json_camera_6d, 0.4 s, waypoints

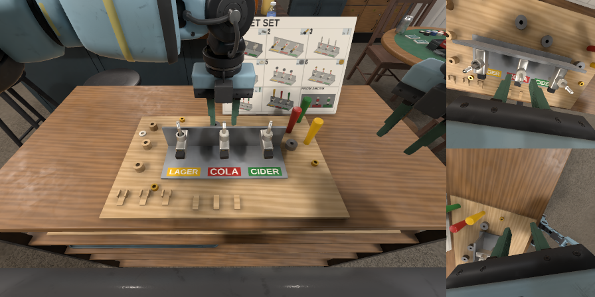R 324 -19 328, 0 63 78, 50 67 -54, 40. L 1 -68 412, 0 63 78, 100 0 0, 37. Base. Head 0 51. Camera 437, 0 -63 -78
{"right": {"position": [0.324, -0.019, 0.328], "rotation": [0.864, -0.395, 0.313, 0.504, 0.672, -0.543], "gripper": 0.040}, "left": {"position": [0.001, -0.068, 0.412], "rotation": [-0.002, -0.779, 0.627, 1.000, -0.001, 0.003], "gripper": 0.037}, "base": [0.000, 0.000, 0.000], "head": [-0.001, 0.891]}

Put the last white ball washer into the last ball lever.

{"right": {"position": [0.323, -0.019, 0.328], "rotation": [0.869, -0.388, 0.306, 0.494, 0.673, -0.550], "gripper": 0.040}, "left": {"position": [-0.033, -0.090, 0.405], "rotation": [-0.002, -0.780, 0.625, 1.000, 0.000, 0.004], "gripper": 0.040}, "base": [-0.001, 0.000, 0.000], "head": [-0.001, 0.891]}
